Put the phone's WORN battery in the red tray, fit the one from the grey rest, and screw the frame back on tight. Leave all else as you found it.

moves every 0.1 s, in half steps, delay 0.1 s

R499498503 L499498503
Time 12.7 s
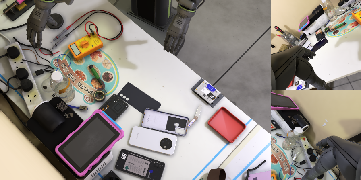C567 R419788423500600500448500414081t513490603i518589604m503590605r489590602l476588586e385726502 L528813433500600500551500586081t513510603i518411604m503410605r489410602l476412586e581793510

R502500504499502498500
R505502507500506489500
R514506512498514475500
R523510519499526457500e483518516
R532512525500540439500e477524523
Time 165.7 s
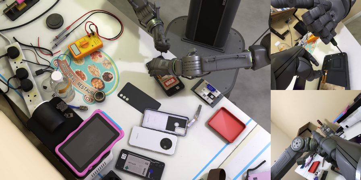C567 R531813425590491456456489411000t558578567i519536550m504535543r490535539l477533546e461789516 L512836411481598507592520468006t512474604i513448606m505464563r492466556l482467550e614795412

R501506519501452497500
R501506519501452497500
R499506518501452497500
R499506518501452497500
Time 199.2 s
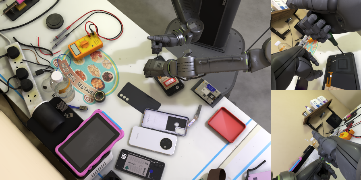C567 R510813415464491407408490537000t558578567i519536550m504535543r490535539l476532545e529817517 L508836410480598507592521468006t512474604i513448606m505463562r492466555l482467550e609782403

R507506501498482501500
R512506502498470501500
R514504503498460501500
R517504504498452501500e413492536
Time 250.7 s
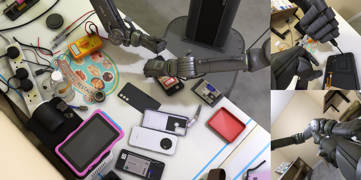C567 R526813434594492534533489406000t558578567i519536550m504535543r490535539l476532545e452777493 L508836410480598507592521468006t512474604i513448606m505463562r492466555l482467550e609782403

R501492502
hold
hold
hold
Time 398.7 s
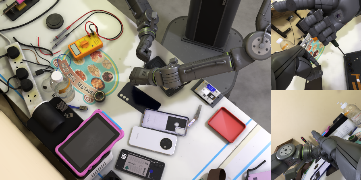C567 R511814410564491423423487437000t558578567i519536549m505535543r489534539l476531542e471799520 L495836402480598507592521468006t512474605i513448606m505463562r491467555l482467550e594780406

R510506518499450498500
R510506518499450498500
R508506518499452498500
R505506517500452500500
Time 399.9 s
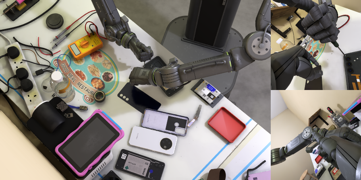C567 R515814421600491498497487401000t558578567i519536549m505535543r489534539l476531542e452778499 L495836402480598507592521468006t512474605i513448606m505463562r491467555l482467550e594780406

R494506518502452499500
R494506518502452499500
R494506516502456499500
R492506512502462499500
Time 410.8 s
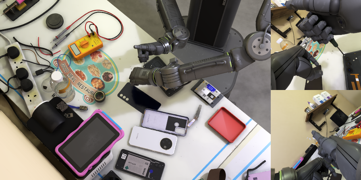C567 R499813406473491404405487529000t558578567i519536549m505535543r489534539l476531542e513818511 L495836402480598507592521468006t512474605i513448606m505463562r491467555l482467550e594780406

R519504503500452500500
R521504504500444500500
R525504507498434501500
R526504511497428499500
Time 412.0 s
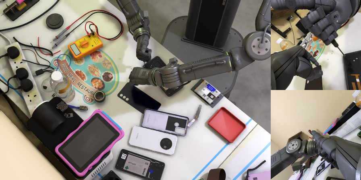C567 R513813413582490443442486420000t558578567i519536549m505535543r489534539l476531542e461790515 L495836402480598507592521468006t512474605i513448606m505463562r491467555l482467550e594780406

R507504521502442499500
R504504520502446499500
R501504519500450500500
R501504519499452498500
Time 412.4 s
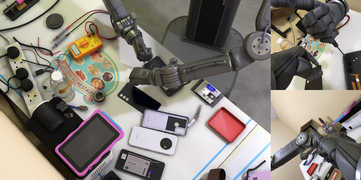C567 R515813417595491472471487405000t558578567i519536549m505535543r489534539l476531541e454782506 L495836402480598507592521468006t512474605i513448606m505463562r491467555l482467550e594780406

R501504519499452498500
R500504520502452499500
R499506518502452499500
R496506517502452499500
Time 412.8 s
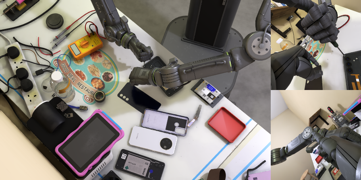C567 R515813421600491499497487401000t558578567i519536549m505535543r489534539l476531542e452778499 L495836402480598507592521468006t512474605i513448606m505463562r491467555l482467550e594780406

R496506517500452500500
R494506518502452499500
R495504515502456499500
R495504513502464499500
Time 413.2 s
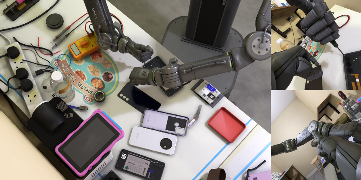C567 R514813424596491526524487404000t558578567i519536549m505535543r489534539l476531542e452777491 L495836402480598507592521468006t512474605i513448606m505463562r491467555l482467550e594780406

R498500510502476499500
R500496506
R502492504
R501490502
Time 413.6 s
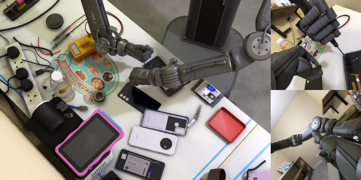C567 R513813426593491535534488407000t558578567i519536549m505535543r489534539l476531542e453777488 L495836402480598507592521468006t512474605i513448606m505463562r491467555l482467550e594780406

hold
R503494501
hold
hold
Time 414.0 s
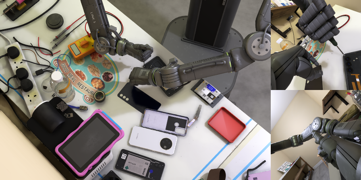C567 R513812426593491535534488407000t558578567i519536549m505535543r489534539l476531542e452776489 L495836402480598507592521468006t512474605i513448606m505463562r491467555l482467550e594780406

hold
R508496488499544498500
R513494473497586499500
R511494463499618498500
R503498460500626500500e526550613
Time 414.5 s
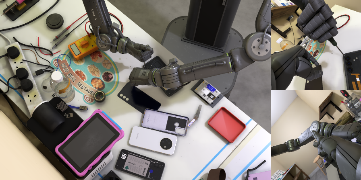C567 R514811421599489507505486401000t558578567i519536549m505535543r489534539l476531542e452778500 L495836402480598507592521468006t512474605i513448606m505463562r491467555l482467550e594780406

R496502460504628500500
R491504463504628500500
R480504467506628500500e647638597
R469504472504630500500e682638567
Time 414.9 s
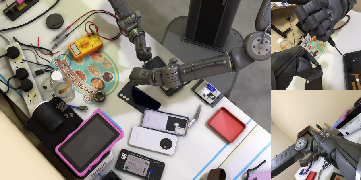C567 R513810411577488438437485424000t558578567i519536549m505535543r489534539l476531542e466795518 L495836402480598507592521468006t512474605i513448606m505463562r491467555l482467550e594780406

R458508478506632500500e703626528
R456508484506634498500e713608485
R455510491505634496500e711586444
R460508497503626497500e690560416
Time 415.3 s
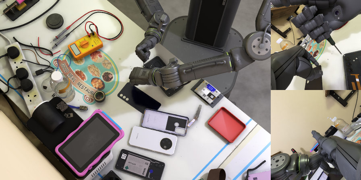C567 R504811406513489401402486489000t558578567i519536549m505535543r489534539l476531542e500815518 L495836402480598507592521468006t512474605i513448606m505463562r491467555l482467550e594780406

R475506502501590497500
R490504502502548499500
R497504503
R499504503
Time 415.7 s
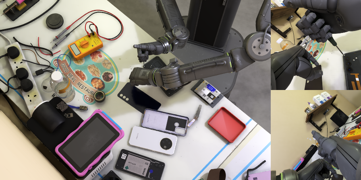C567 R498812406465490407408487536000t558578567i519536549m505535543r489534539l476531542e516819509 L495836401480598507592521468006t512474605i513448606m505463562r491467555l482467550e594780406

R499504503
hold
R503502501
hold
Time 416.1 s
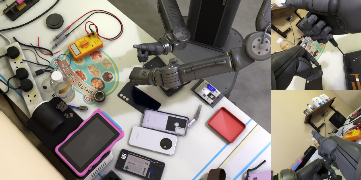C567 R498813406464490407408487537000t558578567i519536549m505535543r489534539l476531542e516819509 L495836402480598507592521468006t512474605i513448606m505463562r491467555l482467550e594780406

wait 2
R501496502
R501494502
R501492502
hold
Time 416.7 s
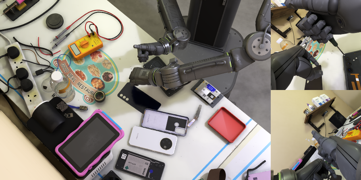C567 R498813406464491407408487537000t558578567i519536549m505535543r489534539l476531542e516819509 L495836402480598507592521468006t512474605i513448606m505463562r491467555l482467550e594780406

R503494501
R503498501
R503500501
R503502501
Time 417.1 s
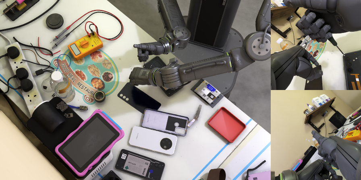C567 R498812406464490407408487537000t558578567i519536549m505535543r489534539l476531542e517819509 L495836402480598507592521468006t512474605i513448606m505463562r491467555l482467550e594780406

R503502501
R503504501
R501504502
R501504502
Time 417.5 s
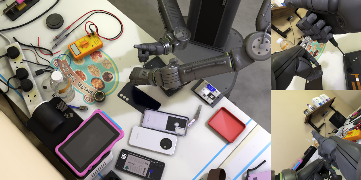C567 R498813406464490407408487537000t558578567i519536549m505535543r489534539l476531542e517819509 L495836402480598507592521468006t512474605i513448606m505463562r491467555l482467550e594780406

hold
hold
R501498502
R501494502
R501492502
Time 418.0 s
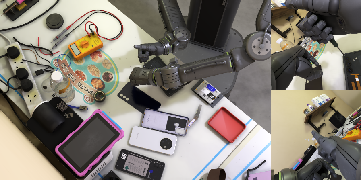C567 R498813406464491407408487537000t558578567i519536549m505535543r489534539l476531542e517819509 L495836402480598507592521468006t512474605i513448606m505463562r491467555l482467550e594780406

hold
hold
R501498502
hold
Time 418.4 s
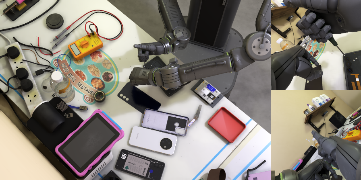C567 R498812406464490407408487537000t558578567i519536549m505535543r489534539l476531542e517819509 L495836402480598507592521468006t512474605i513448606m505463562r491467555l482467550e594780406

R498500501
R501502502
R501504502
R501504502
R501504502
hold
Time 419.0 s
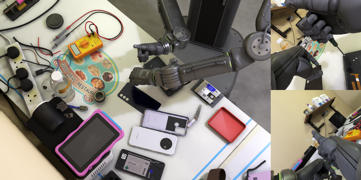C567 R498813406464490407408487537000t558578567i519536549m505535543r489534539l476531542e517819509 L495836402480598507592521468006t512474605i513448606m505463562r491467555l482467550e594780406

hold
R503500501
hold
R503502501
R503504503
R505504502500492500500
R509504501499482498500
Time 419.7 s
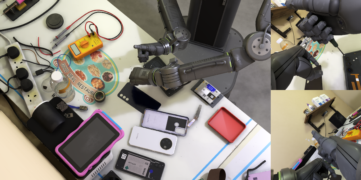C567 R498813406465491407408487536000t558578567i519536549m505535543r489534539l476531542e516819509 L495836402480598507592521468006t512474605i513448606m505463562r491467555l482467550e594780406

R512504502497470499500
R514504503497462499500
R519504503497452499500
R521504504497444499500e412476539
